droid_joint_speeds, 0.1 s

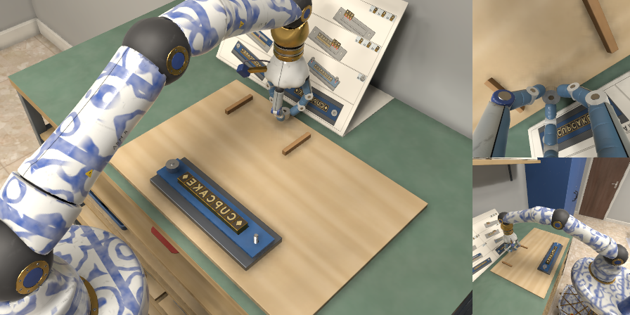R joints -18 59 -8 50 8 71 -18, 663 163 45, 0 1 -100, 87 50 0, 21, tips 0 -18 146, 16 9 146, -17 9 146. Torso joints 521. Base. Camera 103 -476 778, 39 58 -72, 82 -58 -2

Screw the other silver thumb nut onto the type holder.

[0.00, -0.01, 0.00, -0.06, -0.01, 0.07, 0.01, 0.95, 0.000, 0.000, 0.000, 0.000, 0.000, 0.000, 0.000, 0.000, 0.000, 0.000, 0.000, 0.000, 0.00]
